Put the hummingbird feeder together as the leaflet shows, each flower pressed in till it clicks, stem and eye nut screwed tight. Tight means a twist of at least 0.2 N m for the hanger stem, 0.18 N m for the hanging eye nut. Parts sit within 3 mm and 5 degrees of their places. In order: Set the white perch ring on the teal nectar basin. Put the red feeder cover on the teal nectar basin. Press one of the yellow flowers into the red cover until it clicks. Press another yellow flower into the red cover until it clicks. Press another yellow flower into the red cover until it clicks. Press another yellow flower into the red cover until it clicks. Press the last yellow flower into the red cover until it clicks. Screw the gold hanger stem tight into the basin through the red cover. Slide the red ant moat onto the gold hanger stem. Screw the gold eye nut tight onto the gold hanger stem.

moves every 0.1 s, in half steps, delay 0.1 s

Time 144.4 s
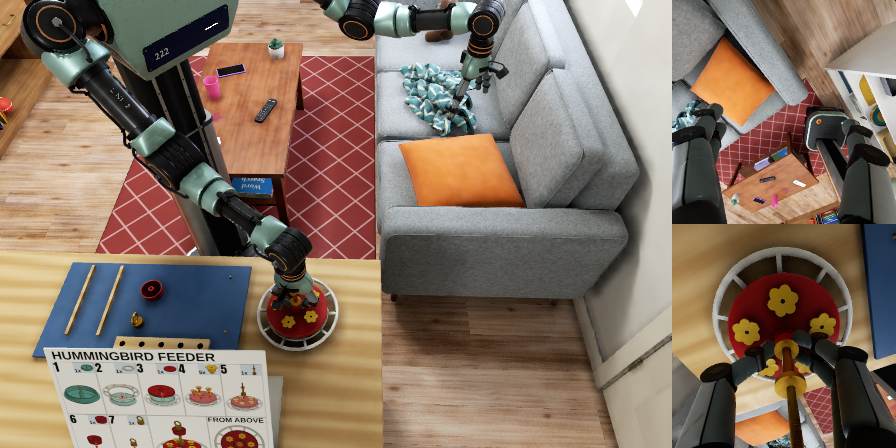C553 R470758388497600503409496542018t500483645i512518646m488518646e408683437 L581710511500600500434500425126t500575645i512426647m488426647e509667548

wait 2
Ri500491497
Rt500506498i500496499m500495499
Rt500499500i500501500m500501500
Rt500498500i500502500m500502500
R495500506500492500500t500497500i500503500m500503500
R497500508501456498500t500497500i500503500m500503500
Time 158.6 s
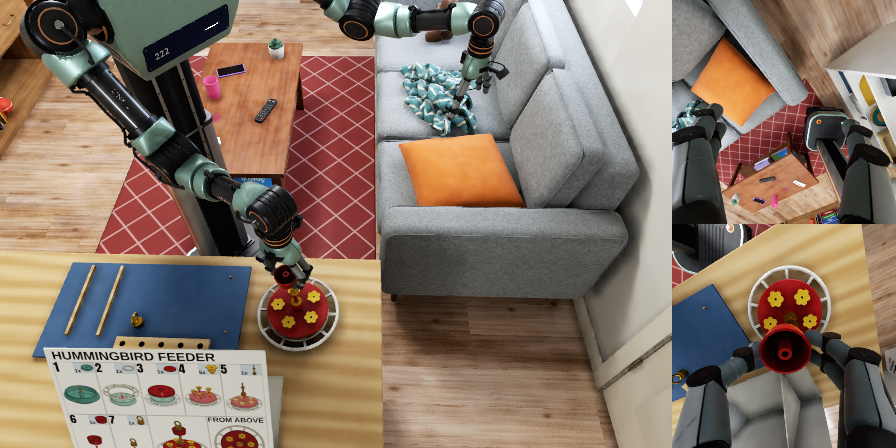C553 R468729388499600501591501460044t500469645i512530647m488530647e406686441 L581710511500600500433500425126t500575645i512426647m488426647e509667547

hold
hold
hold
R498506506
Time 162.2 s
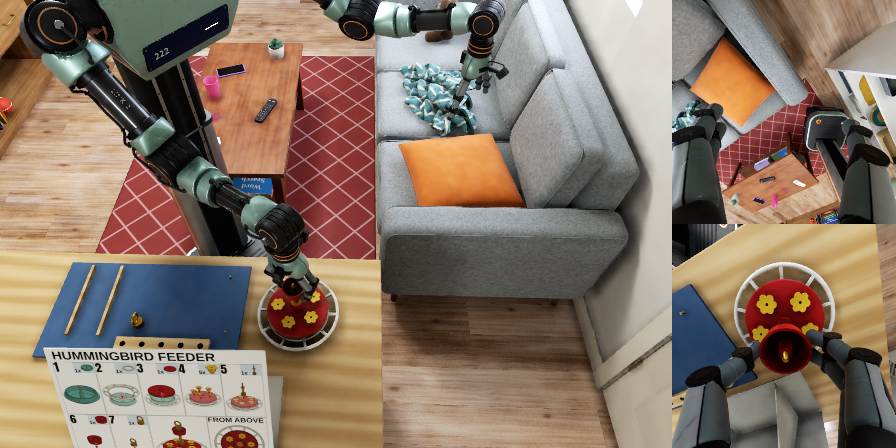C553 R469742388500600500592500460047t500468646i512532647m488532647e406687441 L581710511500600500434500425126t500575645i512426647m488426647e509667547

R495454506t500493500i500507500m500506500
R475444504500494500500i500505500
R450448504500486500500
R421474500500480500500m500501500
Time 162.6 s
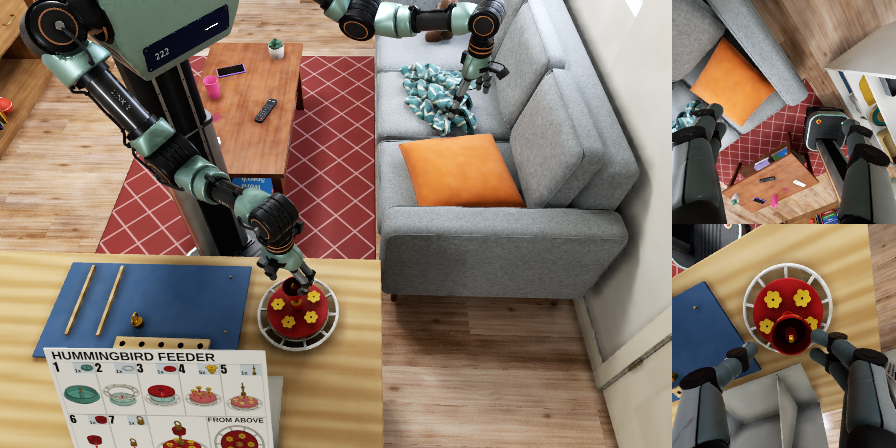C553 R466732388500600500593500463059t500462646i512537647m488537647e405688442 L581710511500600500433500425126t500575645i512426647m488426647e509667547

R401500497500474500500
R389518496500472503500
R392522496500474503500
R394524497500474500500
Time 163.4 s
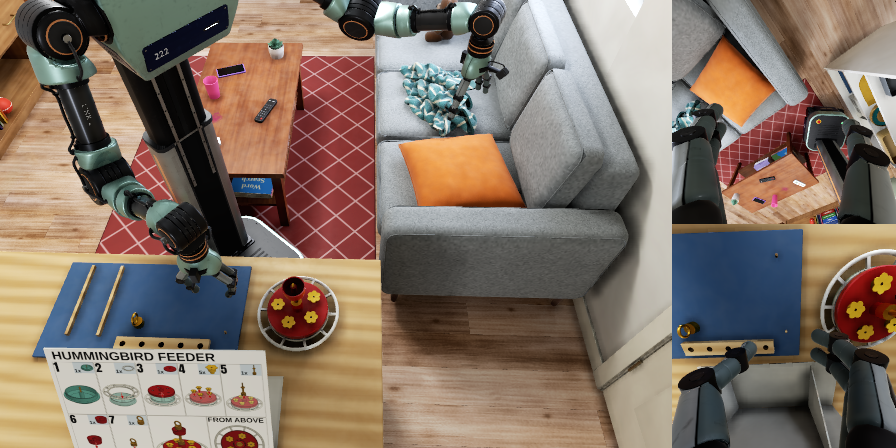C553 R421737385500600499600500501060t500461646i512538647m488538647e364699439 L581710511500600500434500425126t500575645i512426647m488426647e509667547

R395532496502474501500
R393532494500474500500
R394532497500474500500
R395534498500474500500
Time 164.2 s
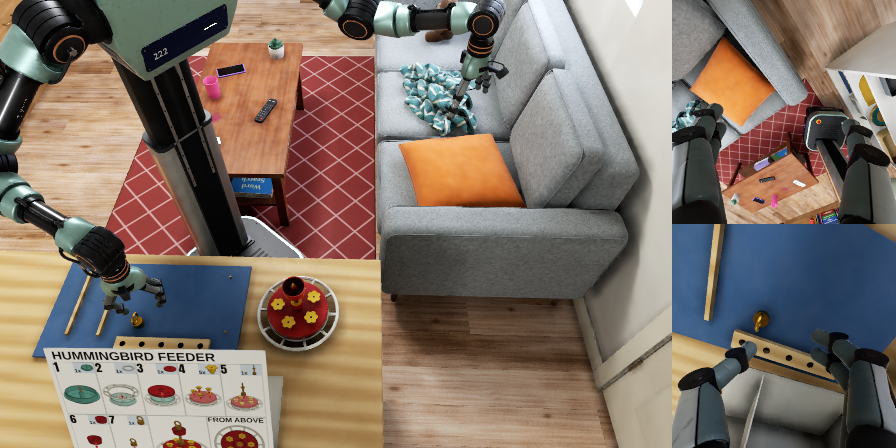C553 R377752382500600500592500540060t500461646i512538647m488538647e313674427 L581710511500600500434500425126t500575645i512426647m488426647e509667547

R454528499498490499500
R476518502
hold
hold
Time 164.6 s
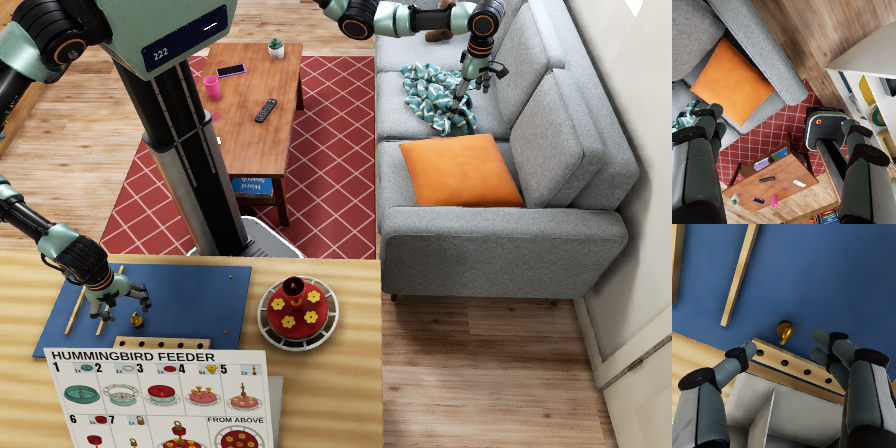C553 R368758382500600500589500546060t500461646i512538647m488538647e307667426 L581710511500600500434500425126t500575645i512426647m488426647e509667547

hold
hold
R499514502t500504500i500495500m500496500
R499532502t500505500m500495500
R498548503t500505500i500495500m500495500
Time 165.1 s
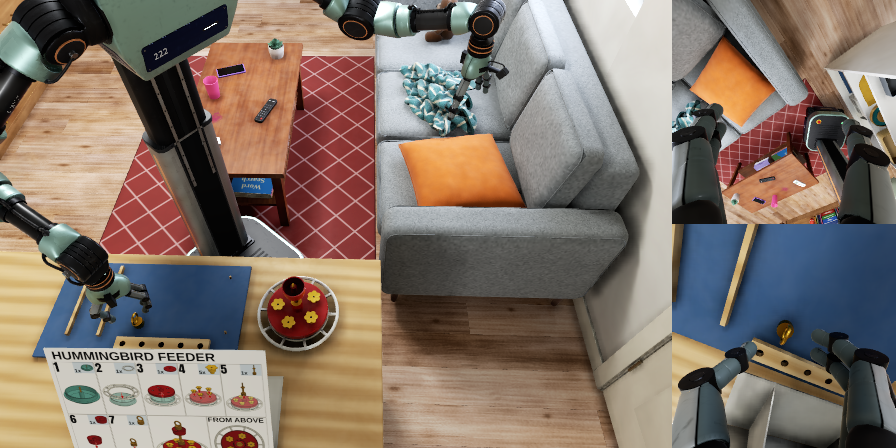C553 R369759381500600500589500546059t500461646i512537647m488537647e308669427 L581710511500600500434500425126t500575645i512426647m488426647e509667547

R498554503t500505500i500494500m500495500
R498546503t500502500i500499500m500499500
R498534503t500507499i500494499m500494499
R499516502t500503500i500498500m500497500
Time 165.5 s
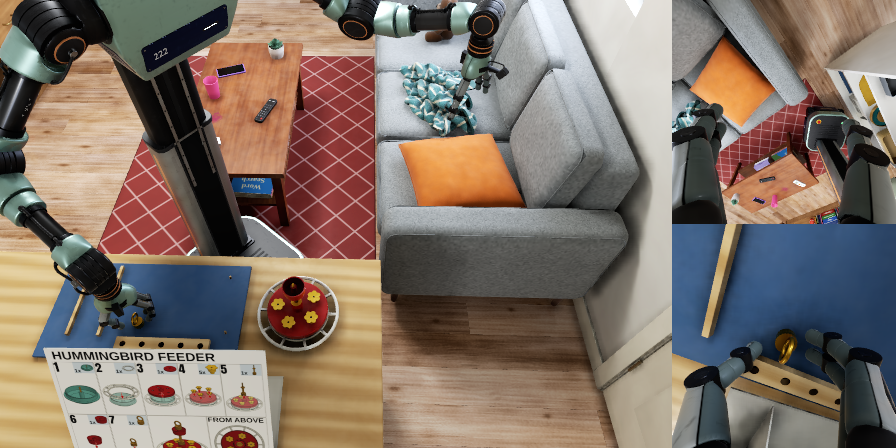C553 R368770381500600500589500546047t500467646i512531647m488532647e313679434 L581710511500600500434500425126t500575645i512426647m488426647e509667547

Rt500509498i500492498m500493498
R498500503t500499500i500500499m500499500
Ri500501500m500501500
hold
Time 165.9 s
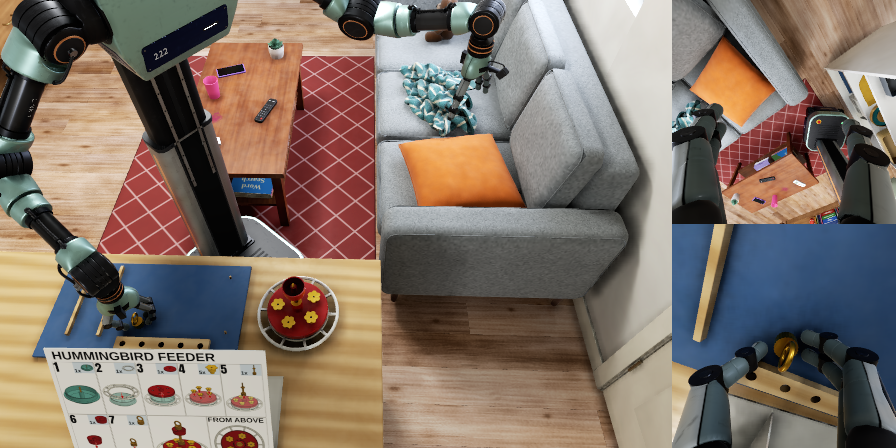C553 R369772381500600500589500546036t500473644i512526646m488527646e315681435 L581710511500600500434500425126t500575645i512426647m488426647e509667547

hold
hold
R497498500
hold
R498498503
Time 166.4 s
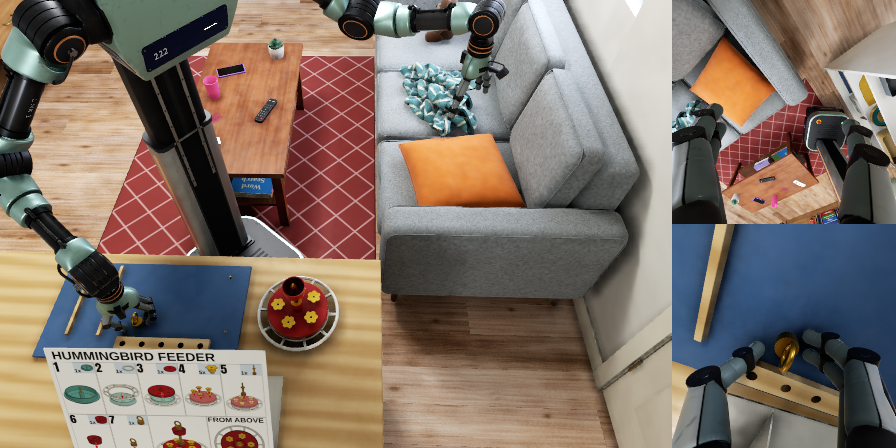C553 R368772381500600500589500546042t500470645i512529647m488529646e315681435 L581710511500600500434500425126t500575645i512426647m488426647e509667547

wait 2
Rt500508500i500492500m500492500
R498500503500498500500t500511500i500488500m500489500
Rt500511500m500489500
Rt500506499i500495499m500496499
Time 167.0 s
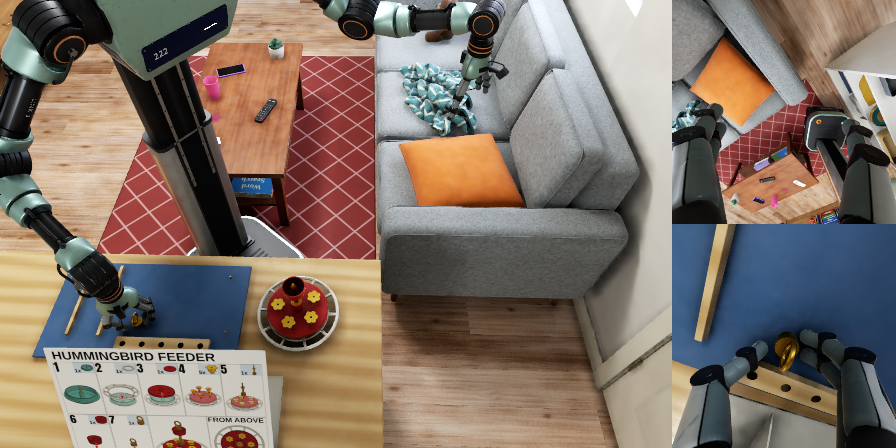C553 R368772381500600500588500547030t500476645i512523647m488523646e314680435 L581710511500600500434500425126t500575645i512426647m488426647e509667547

Rt500514495i500488496m500489497
Rt500521490i500483493m500484494
Ri500483493m500484494
R499498504499502502500t500520491i500483493m500484494
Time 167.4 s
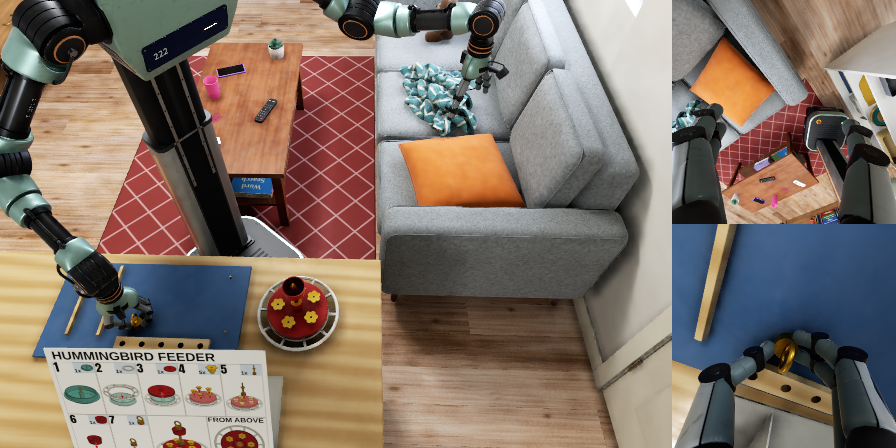C553 R368772381500600500588500547018t500482644i512517646m488517646e314680435 L581710511500600500434500425126t500575645i512426647m488426647e509667547

hold
R500496503500500500500
R510480503500492500500
R524462505500482500500
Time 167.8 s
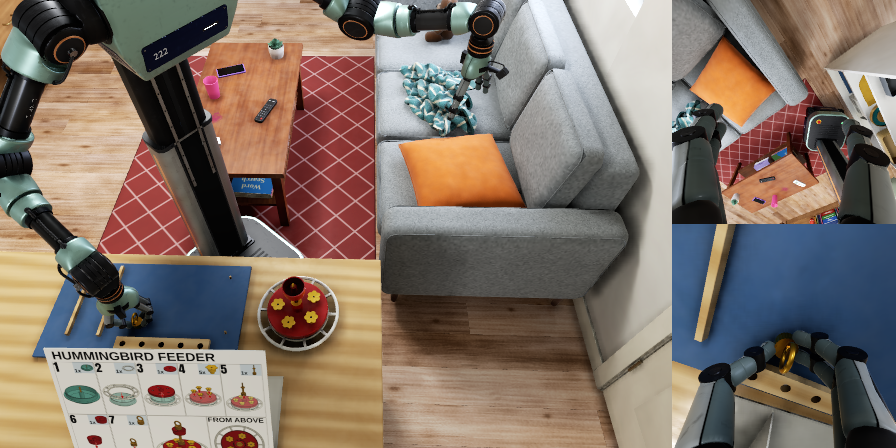C553 R369772381500600500589500546017t500483644i512517646m488517646e315680435 L581710511500600500434500425126t500575645i512426647m488426647e509667547

R550452506500468500500
R574448507500458500500
R590448508500452500500t500522490i500481493m500482493
R597450509500450500500
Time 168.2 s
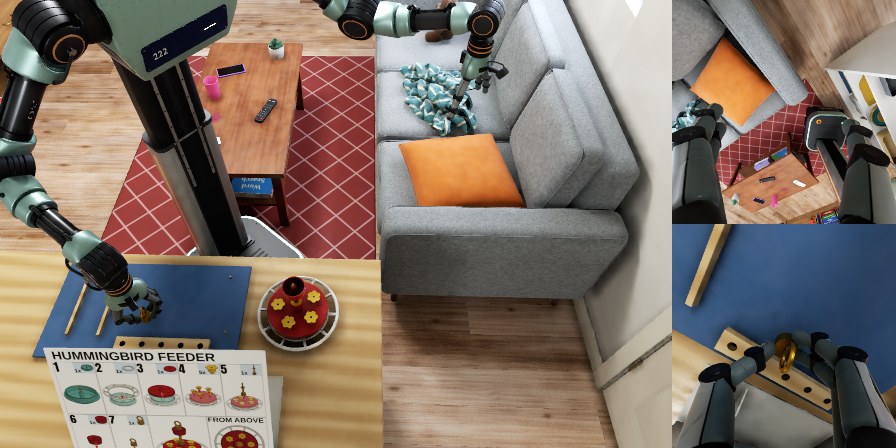C553 R379762382500600500577500564017t500483644i512517646m488517646e318682433 L581710511500600500434500425126t500575645i512426647m488426647e509667547

R597452509500450500500t500521490
R595454509499450502500m500483493
R598456511500448500500
R599458510500448500500t500520491i500482493m500484494
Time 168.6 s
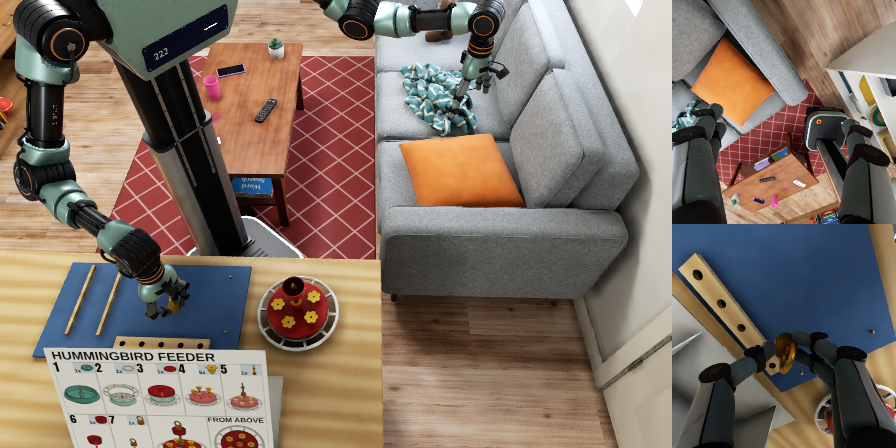C553 R400752383500600500547500588017t500483644i512517646m488517646e336694436 L581710511500600500434500425126t500575645i512426647m488426647e509667547

R597460509500450500500
R599460510500450500500
R601462511500450500500
R601462511497448500500
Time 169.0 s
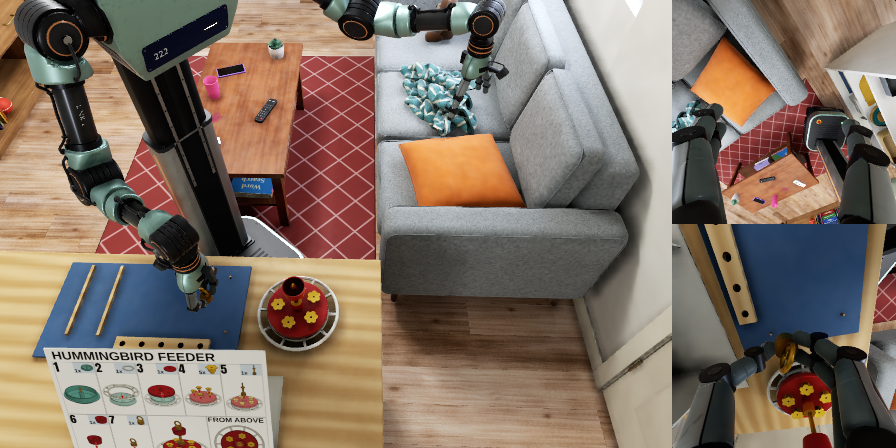C553 R421743384500600501511499599017t500483644i512517646m488517646e361699439 L581710511500600500434500425126t500575645i512426647m488426647e509667547

R602462509497448500500t500519492i500483493
R599464510500450500500
R599466510500450500500
R599468510498450499500m500485494
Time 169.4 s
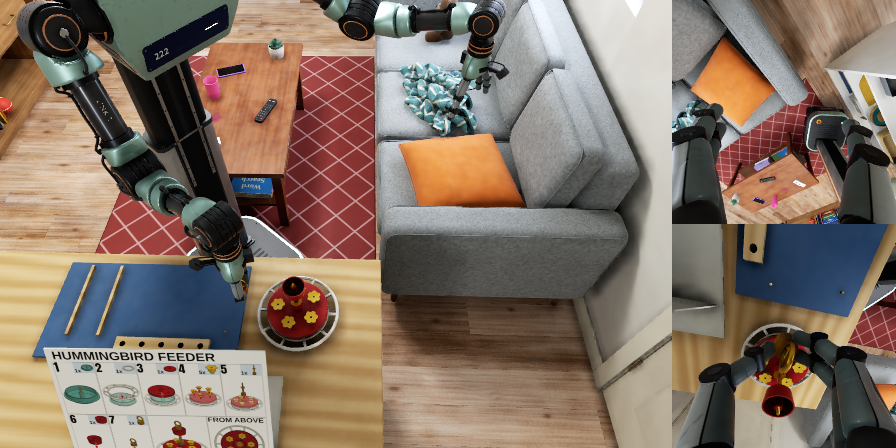C553 R443735385499600501473499596017t500483644i512517646m488517646e386696441 L581710511500600500434500425126t500575645i512426647m488426647e509667547

R601472511498450499500t500519492
R591482511500456500500
R569498510500470500500
R539512508498486499500t500518492i500484494m500486495
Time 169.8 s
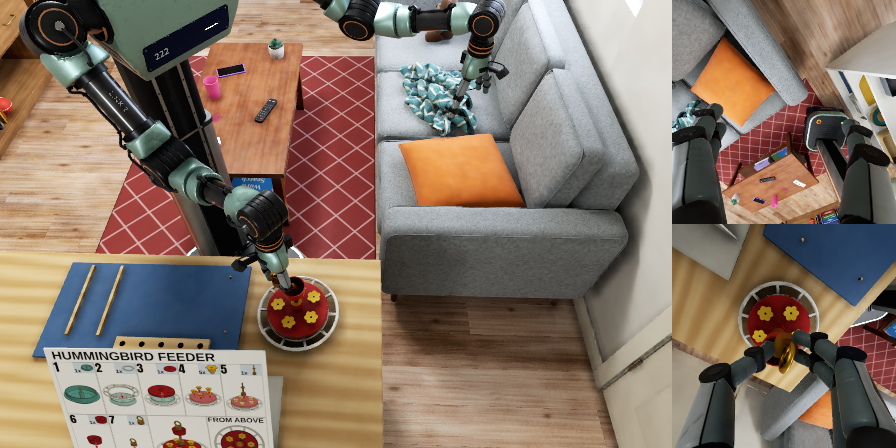C553 R465729387499600501441499581017t500483644i512517646m488517646e404687440 L581710511500600500433500425126t500575645i512426647m488426647e509667547

R513512507
R501504506498498499500
R496500505
hold
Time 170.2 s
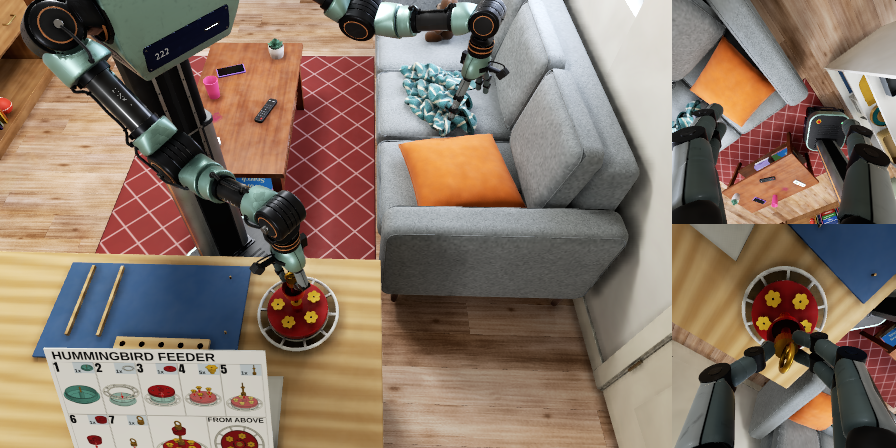C553 R470731387499600500436499577017t500483644i512517646m488517646e408685440 L581710511500600500433500425126t500575645i512426647m488426647e509667548

hold
Rt500517493i500485494
R501500506
hold
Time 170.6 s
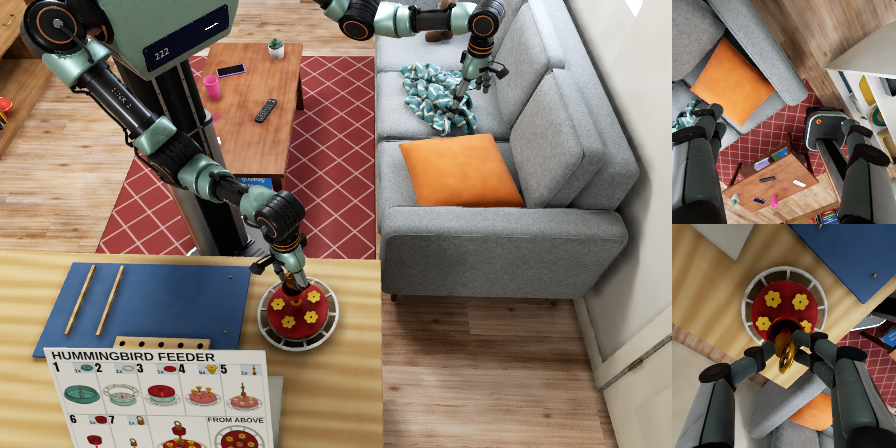C553 R470731387499600500436499577017t500483644i512517646m488517646e408685440 L581710511500600500434500425126t500575645i512426647m488426647e509667547

hold
hold
R500504507
R500506507
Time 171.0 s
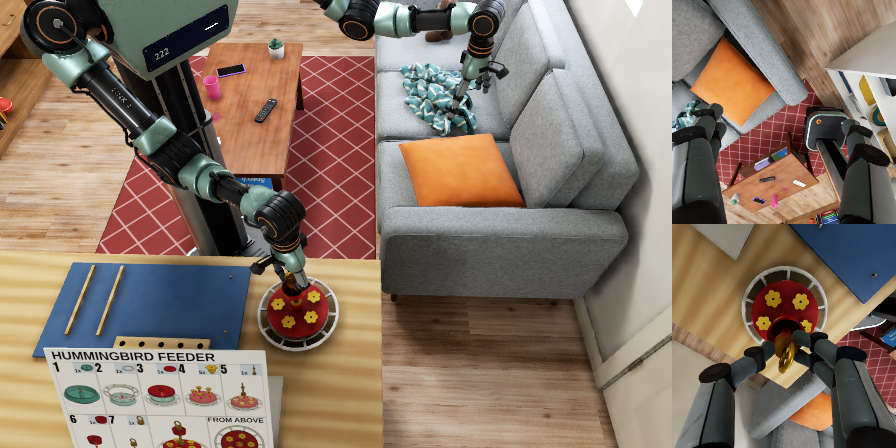C553 R470731387499600500436499577017t500482644i512517646m488517646e408685440 L581710511500600500433500425126t500575645i512426647m488426647e509667547

R498508506
R498506506
hold
hold
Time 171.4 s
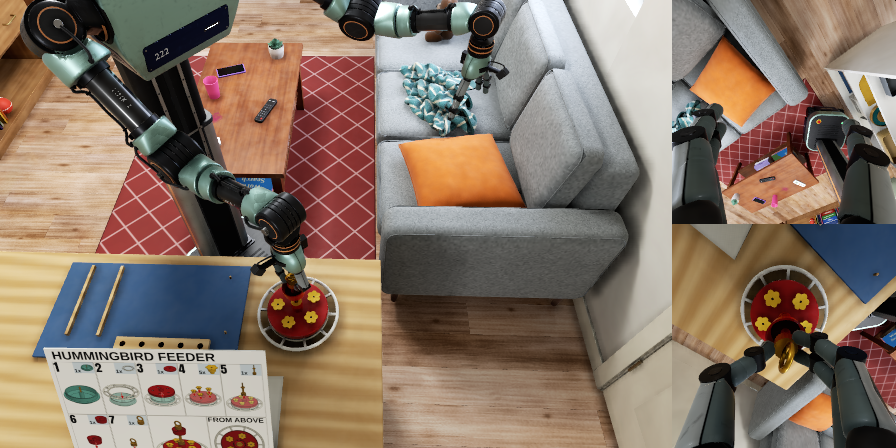C553 R470733387499600500436499577017t500482644i512517646m488517646e408685440 L581710511500600500434500425126t500575645i512426647m488426647e509667547

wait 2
R498500506
R498504506
R499508504
R499512504
R499510504
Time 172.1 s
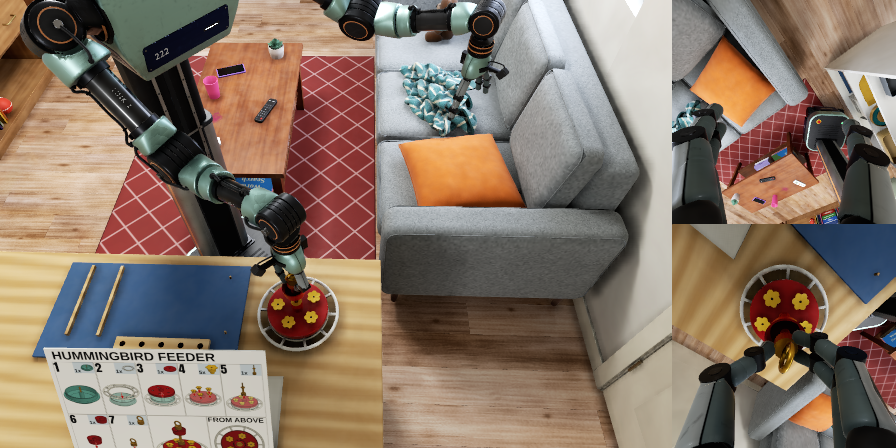C553 R470733388499600500436499577017t500482644i512517646m488517646e408685440 L581710511500600500433500425126t500575645i512426647m488426647e509667547

R498510506
hold
hold
R499506504500542500500
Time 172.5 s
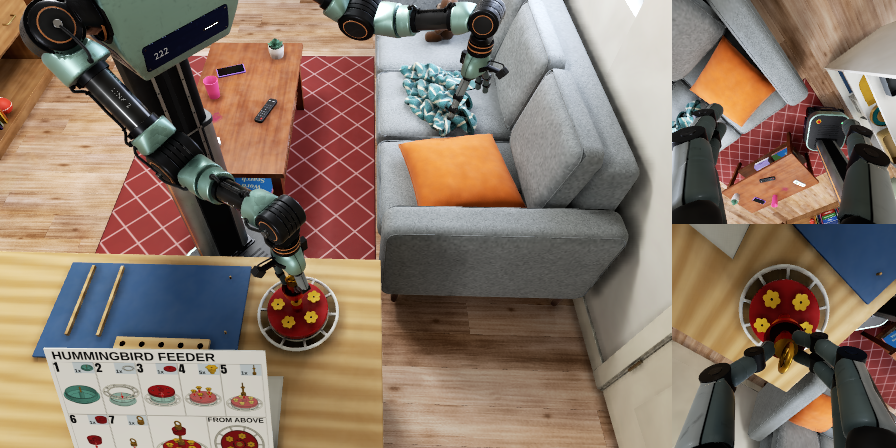C553 R470735388499600500436500577017t500482644i512517646m488517646e407685440 L581710511500600500434500425126t500575645i512426647m488426647e509667547

R498506503500586500500
R496506505500606500500
R496506505500606500500
R496506505499604502500
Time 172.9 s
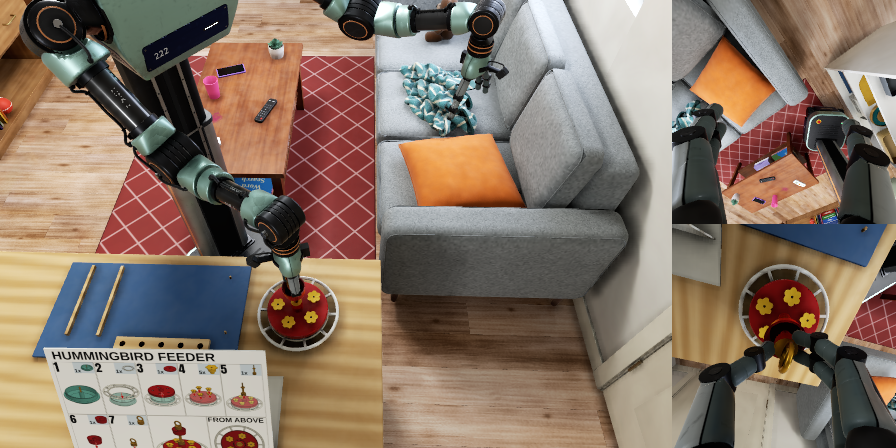C553 R470735387500600501482499598017t500482644i512517646m488517646e407685440 L581710511500600500434500425126t500575645i512426647m488426647e509667547

R498506506499604502500
R498506506499606502500
R497506508500608500500
R497506508500606500500
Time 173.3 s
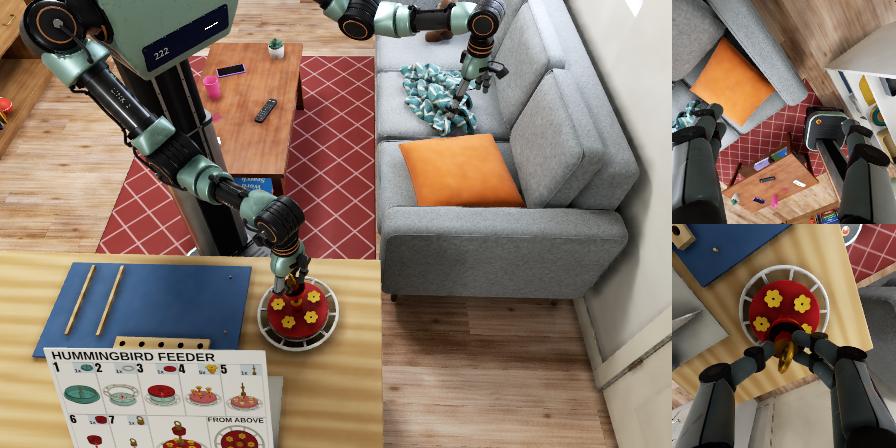C553 R470735387499600500556500583017t500482644i512517646m488516645e407685440 L581710511500600500434500425126t500575645i512426647m488426647e509667547

R497506508499606502500
R499506509499608502500
R499506509500606500500
R499506509500606500500
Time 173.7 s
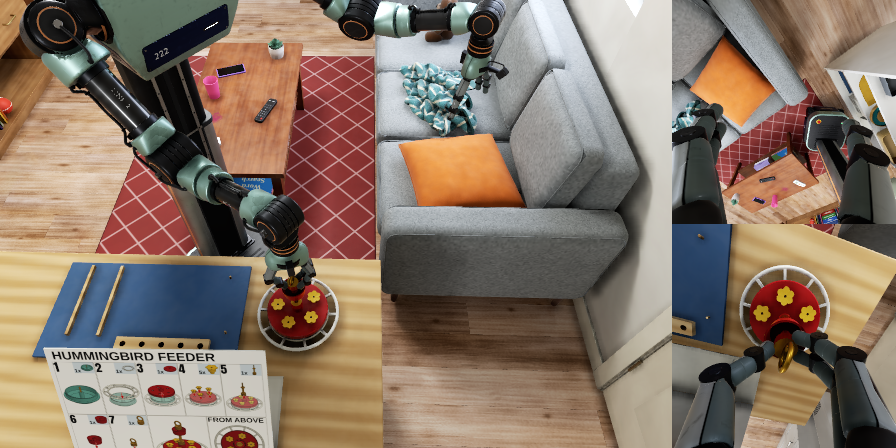C553 R469735388500600500598500520017t500482644i512517646m488516645e407686441 L581710511500600500434500425126t500575645i512426647m488426647e509667547

R499506509499606502500t500518492i500487495m500488495
R501506508499604502500
R501506508500606500500
R501506508500606500500
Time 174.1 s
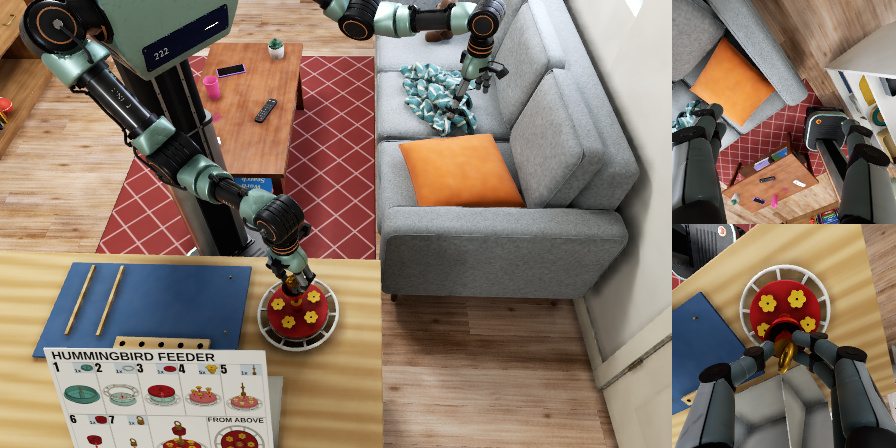C553 R469735388499600500583500445017t500482644i512516646m488516645e407686441 L581710511500600500434500425126t500575645i512426647m488426647e509667547

R501506508500606500500t500519491i500486495m500486495
R503506507500604500500
R503506507500604500500
R503506507500604500500t500520491i500485494
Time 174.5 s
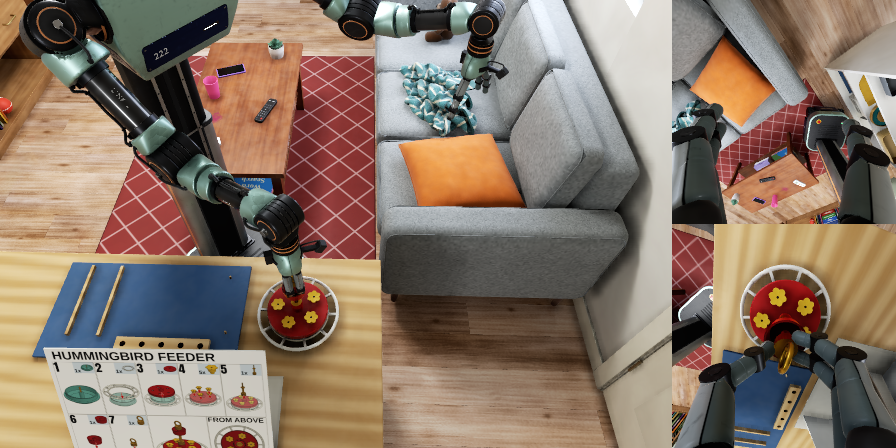C553 R470735388500600500519500402017t500482644i512517646m488516645e407686441 L581710511500600500434500425126t500575645i512426647m488426647e509667547

R503506507500604500500i500484494m500485495
R502506504500606500500
R502506504499606502500
R502506504499606502500
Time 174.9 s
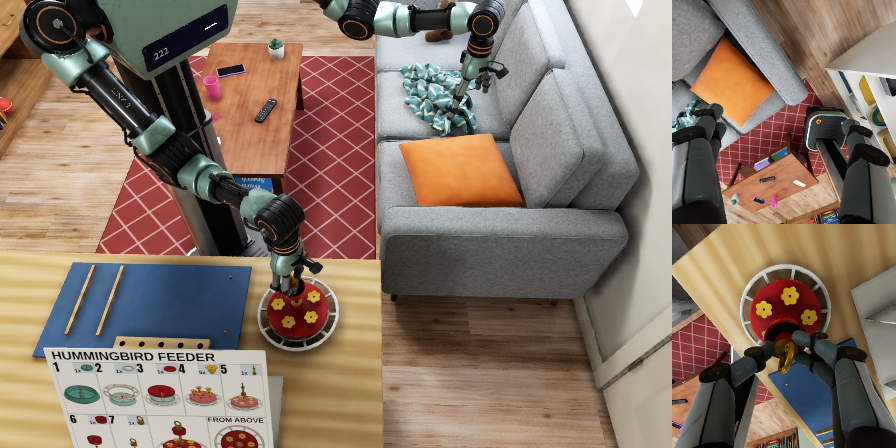C553 R470735388500600500445500417017t500483644i512517646m488517645e407686441 L581710511500600500434500425126t500575645i512426647m488426647e509667547

R502506504500606500500
R500506503500604500500
R500506503500604500500
R500506503500606500500
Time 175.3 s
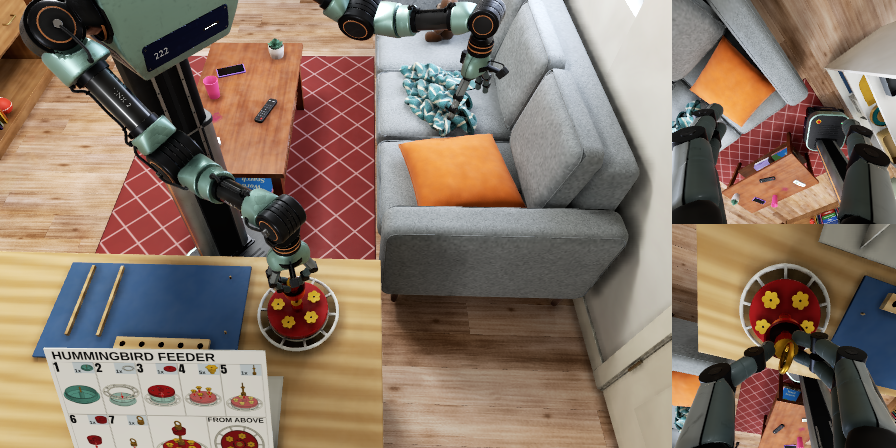C553 R470735388499600500402500479017t500483644i512517646m488517646e407685441 L581710511500600500434500425126t500575645i512426647m488426647e509667547

R499506504500598500500
R499506504500562500500
hold
hold
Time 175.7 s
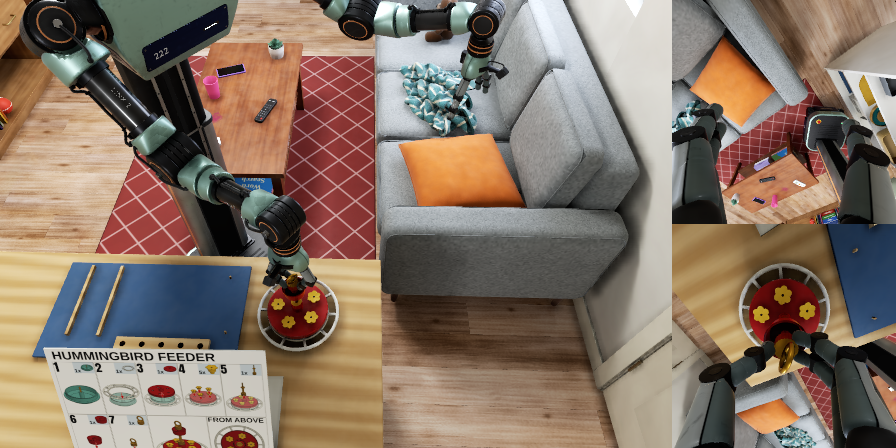C553 R470735388500600501410499544017t500483644i512517646m488517646e407685440 L581710511500600500434500425126t500575645i512426647m488426647e509667547

hold
R499502504t500510497i500492498m500493498
R499500504500498500500t500501500i500499500m500499500
R499500504t500499500i500501500m500501500
Rt500498500i500502500m500502500
Rt500497500i500502500m500502500
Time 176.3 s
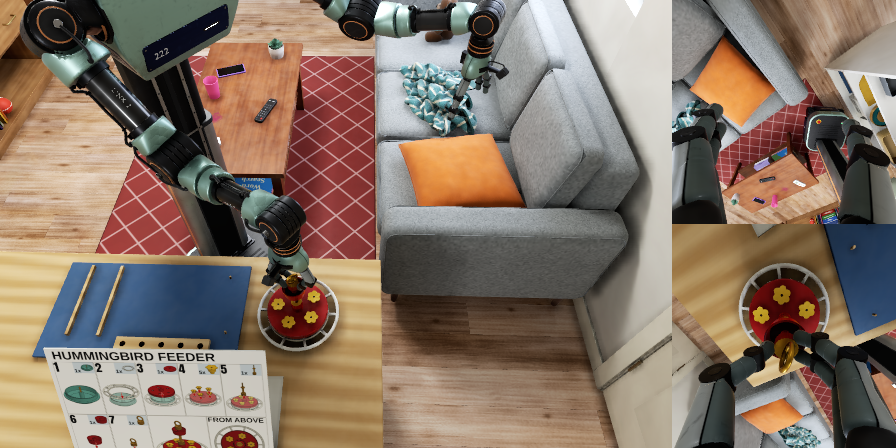C553 R470735388500600501410499544021t500481645i512519646m488519646e407685440 L581710511500600500434500425126t500575645i512426647m488426647e509667547

hold
Rt500499499i500501499
R498500506498494499500
R500500507498458499500
R500500507500418500500
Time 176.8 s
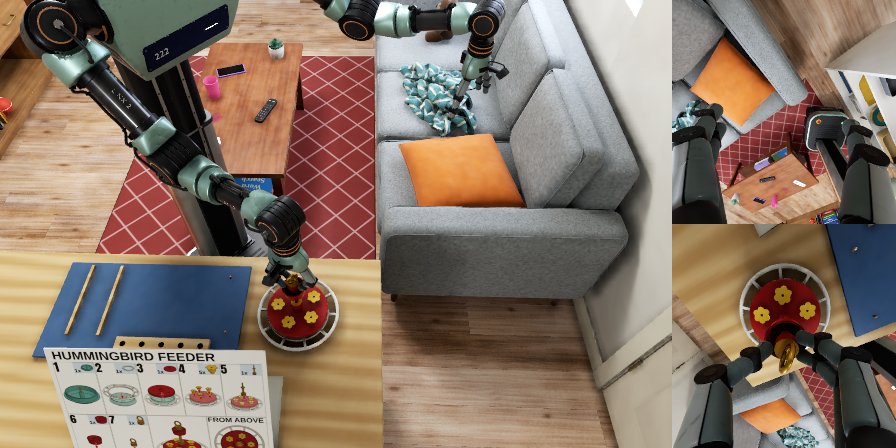C553 R470735388500600500408500539024t500479644i512521646m488521646e407685440 L581710511500600500434500425126t500575645i512426647m488426647e509667547

R500500507499400502500
R500500507500394500500
R499500509500394500500
R497500508500392500500m500500499
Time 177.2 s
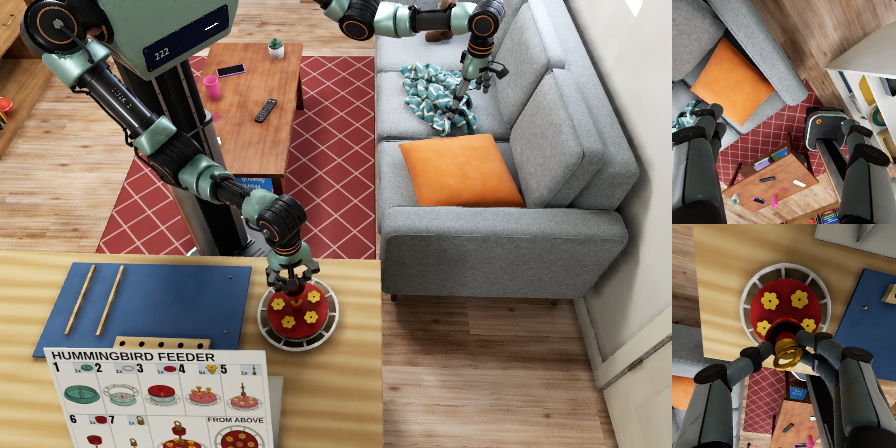C553 R471735388500600501405500468025t500479644i512521646m488521646e407685441 L581710511500600500434500425126t500575645i512426647m488426647e509667547

R497500508500394500500
R498500506500394500500
R498500506500394500500
R498500506500394500500
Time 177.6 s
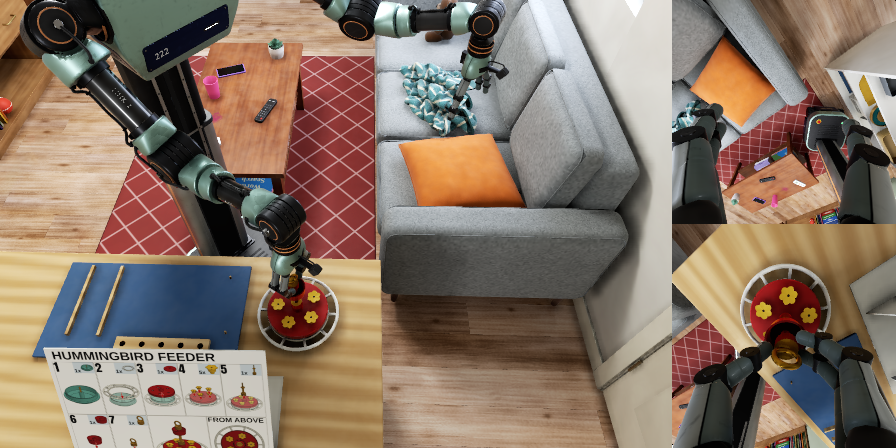C553 R470735388499600500456500410025t500479644i512521646m488521645e407686441 L581710511500600500434500425126t500575645i512426647m488426647e509667547

R496500505500394500500
R496500505500394500500
R496500505500396500500t500500501
R496502505500396500500t500498501i500501501m500501501
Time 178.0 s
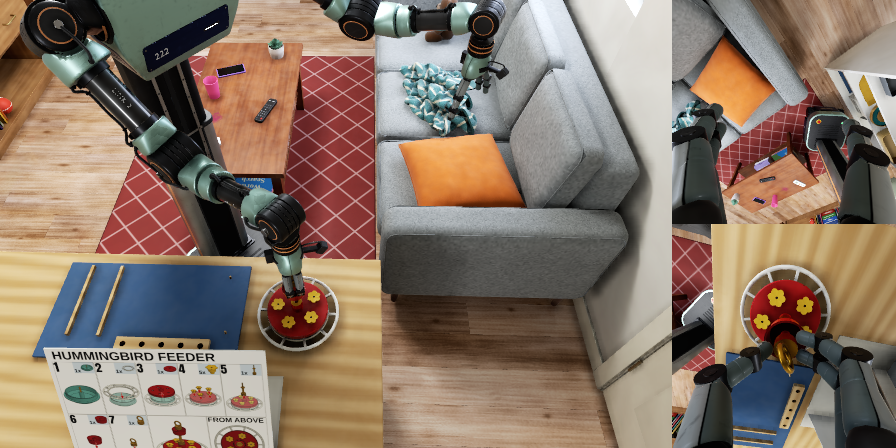C553 R470735388499600500532500405025t500479644i512521646m488521645e407686441 L581710511500600500434500425126t500575645i512426647m488426647e509667547

R496502505501394498500t500498501m500502501
R496500505501396498500t500498501i500501501
R498500503500392500500
R498500503500392500500i500501500
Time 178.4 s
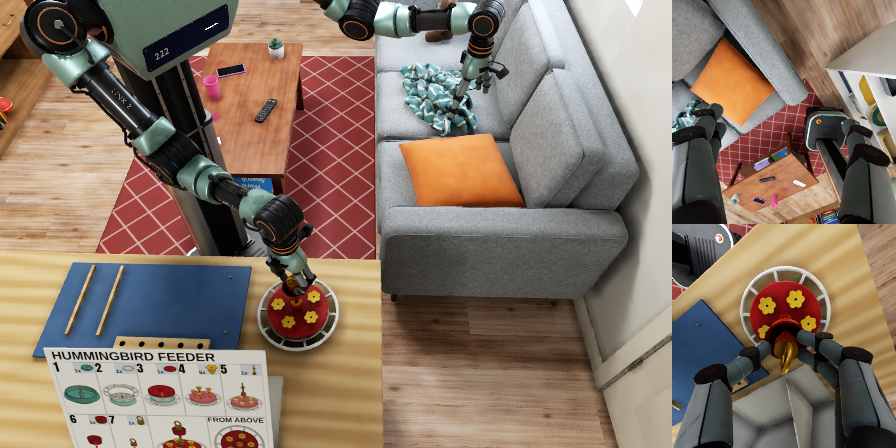C553 R469735388500600501590500456028t500477645i512522647m488522646e406686441 L581710511500600500433500425126t500575645i512426647m488426647e509667547

R499500502500394500500t500499500
R500500503500396500500
R500500503500394500500
R499500504498396499500
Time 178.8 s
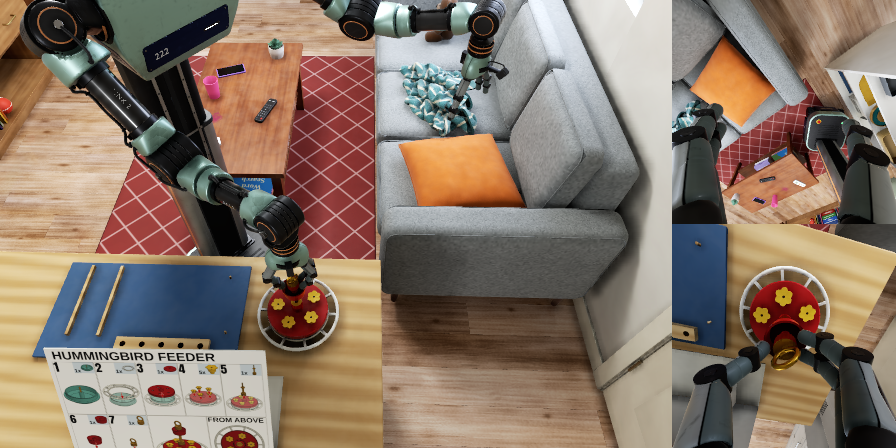C553 R469735388499600501594500533030t500476645i512523647m488522646e407686441 L581710511500600500433500425126t500575645i512426647m488426647e509667547

R499500504498396499500
R499500504500396500500
R499500504500394500500
R499500504500394500500
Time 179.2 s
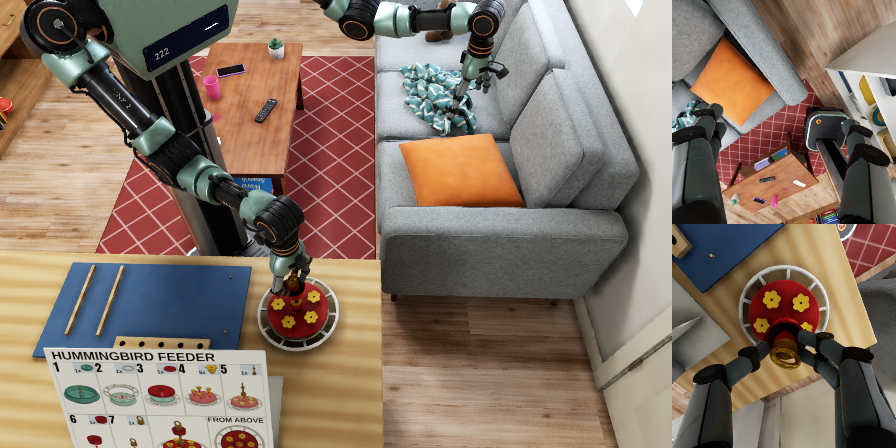C553 R470735387500600500545500589030t500476645i512523647m488522646e407686441 L581710511500600500433500425126t500575645i512426647m488426647e509667547

R501500506500394500500
R502500504500394500500
R501500506500394500500
R501500506500400500500
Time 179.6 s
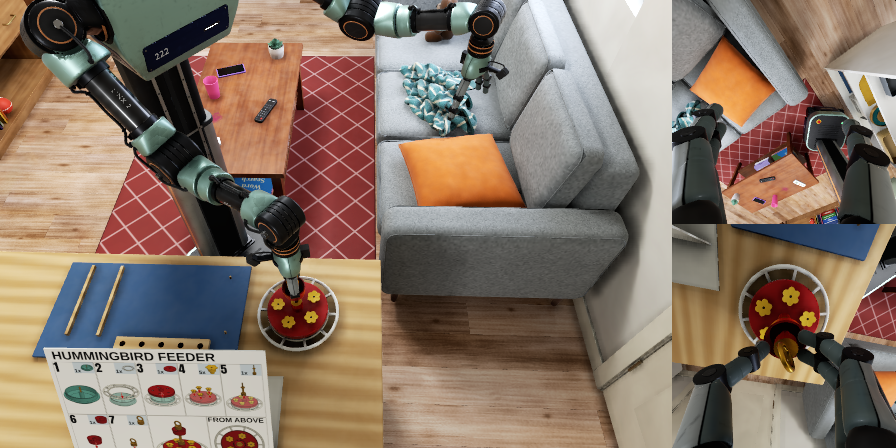C553 R470735387500600501468499595030t500476645i512523647m488522646e407685440 L581710511500600500434500425126t500575645i512426647m488426647e509667547

R500500507498438499500
R500500507498476499500
R498500506
hold
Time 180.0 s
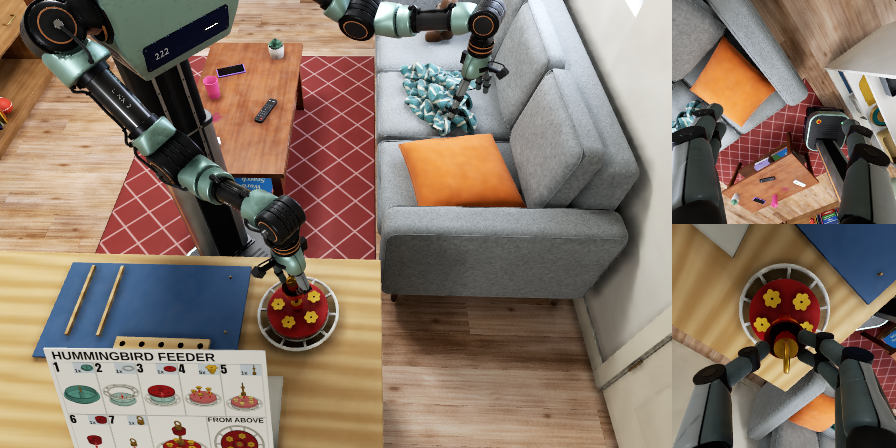C553 R470735388500600500435500576030t500476645i512523647m488522646e407686441 L581710511500600500433500425126t500575645i512426647m488426647e509667547

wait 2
R499500504500502500500t500505500i500495500m500496500
hold
R498500506500504500500i500495500m500496500
R498500506499512502500i500499500m500499500
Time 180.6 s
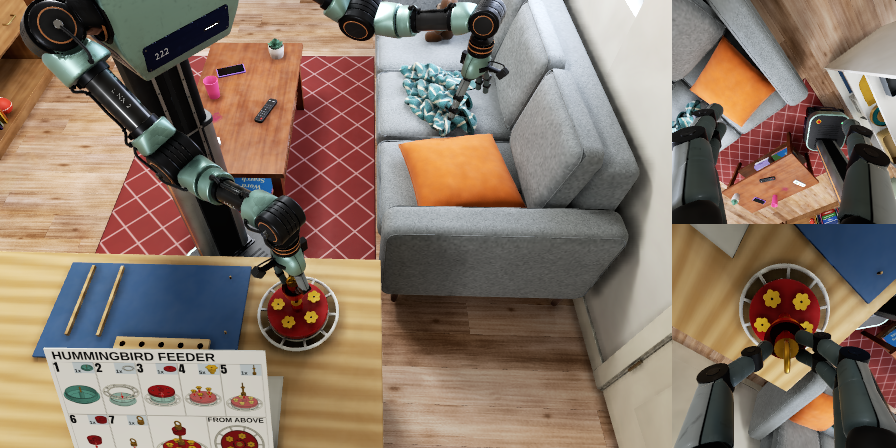C553 R470735387500600501436499577023t500480645i512520647m488520646e407685440 L581710511500600500434500425126t500575645i512426647m488426647e509667547

R499500504499546502500t500508497i500493498m500494498
R499500504500582500500t500515494i500489496m500489496
R496500505498598499500t500517493i500487495m500487496
R496500505497602500500t500515493m500489496
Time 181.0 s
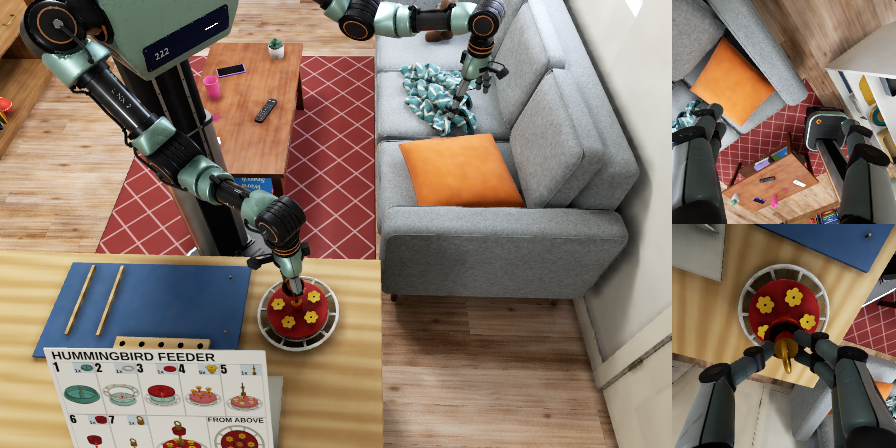C553 R470735387500600501475499597018t500482645i512518646m488517646e407685440 L581710511500600500434500425126t500575645i512426647m488426647e509667547

R496500505499604502500t500514495i500488496
R497500508500606500500m500490497
R497500508500604500500t500513495
R497500508500604500500i500489497
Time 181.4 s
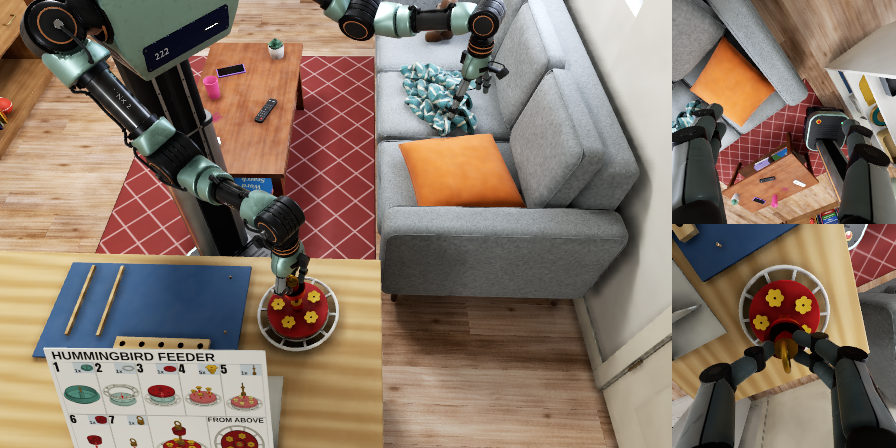C553 R470735387500600500550500587018t500482645i512517646m488517646e407686440 L581710511500600500433500425126t500575645i512426647m488426647e509667547

R497500508499606502500t500513495i500490497m500491497
R497500508499604502500t500514494i500489496m500490497
R499500509498604499500t500513495i500490496m500491497
R499500509498606499500t500511496i500491497m500493498
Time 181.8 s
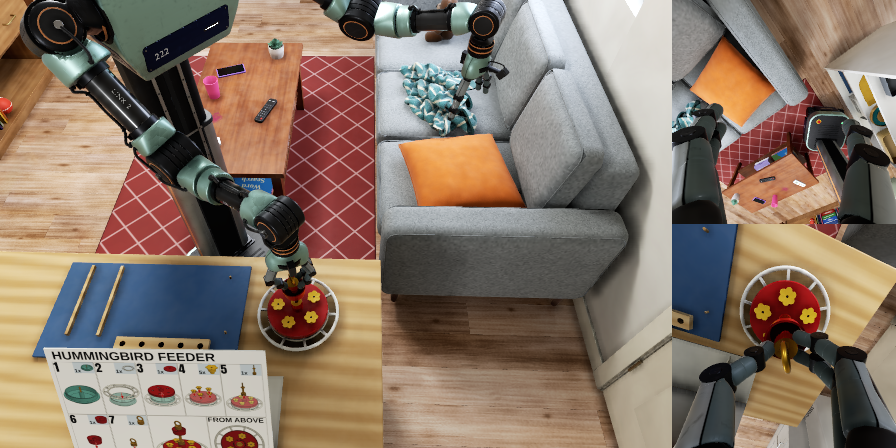C553 R469735388499600501597501526018t500482645i512517646m488517646e407686441 L581710511500600500433500425126t500575645i512426647m488426647e509667547

R499500509500604500500t500513495i500490497m500491497
R501500508499606502500t500514494i500489496
R501500508499606502500t500516493i500488495m500489496
R501500508500606500500t500515494i500488496
